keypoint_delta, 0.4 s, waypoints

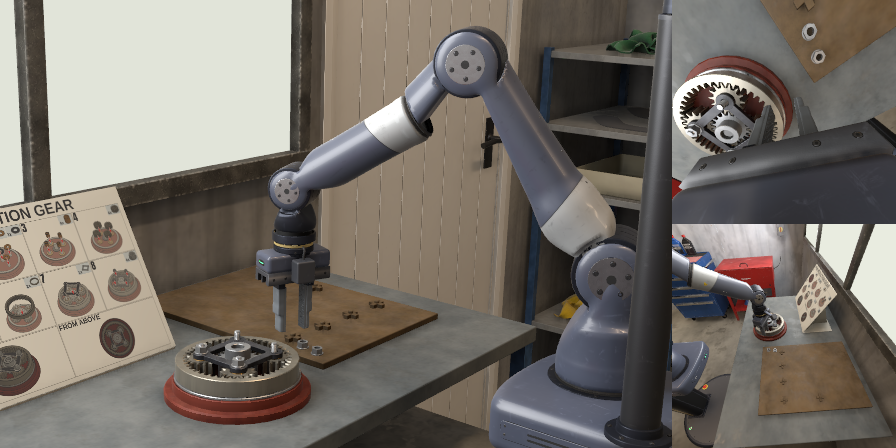R -57 580 1618, -1 100 0, 87 0 50, 31. Base. Camera 673, 1 25 97, 100 -2 0

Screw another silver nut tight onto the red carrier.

R539524566516500482483500517 B500500500
